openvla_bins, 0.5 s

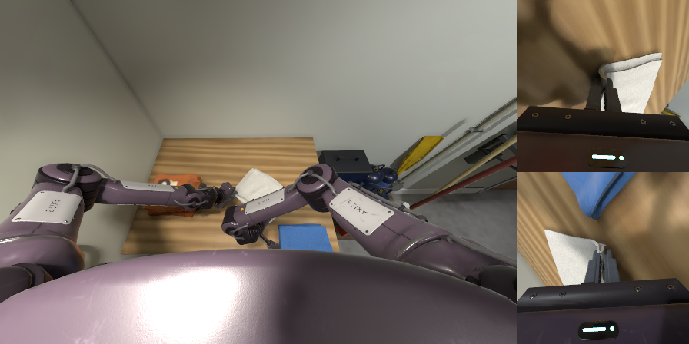R 39 216 776, 38 4 93, -52 84 18, 5. L -117 107 845, 37 4 93, 52 -84 -17, 5. Base. Head 0 58. Camera 1235, 0 -53 -85

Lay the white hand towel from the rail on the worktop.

130 128 129 128 128 128 0 130 127 128 128 128 128 0 128 128 128 128 128
